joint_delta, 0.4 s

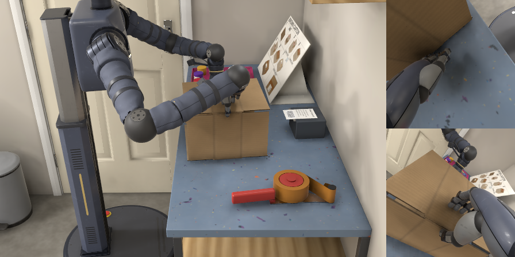R joints 34 66 -24 104 116 -82 -61, 440 -279 194, 1 21 -98, 5 98 21, 50, tips 15 20 124, 21 84 126, 4 86 125, -12 85 122, -28 87 109. L joints 50 30 -65 102 65 -86 -31, 447 87 28, 2 37 -93, 5 93 38, 30, tips 55 -104 75, 27 -141 100, 3 -157 98, -18 -145 97, -40 -123 85. Torso joints 735. Base. Camera 207 -1647 889, 8 87 -49, 99 -11 -4

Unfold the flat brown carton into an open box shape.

R542451444572419550620505t502492501i500500500m500497500r500500500l500500500 L530535532517555470465502i500498497m501497496r500500500l500501501 B500500500
